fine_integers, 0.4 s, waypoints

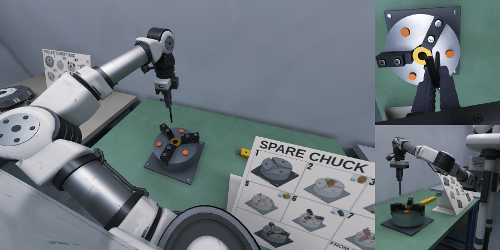R 636 262 309, 0 0 -100, 98 18 0, 8. Base. Camera 247 29 614, 67 25 -70, 35 -94 0
63584,26174,30853,20114,24132,71,765,0,0,0

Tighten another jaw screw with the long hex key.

64206,28300,30497,7506,30539,48,0,1,3,-1
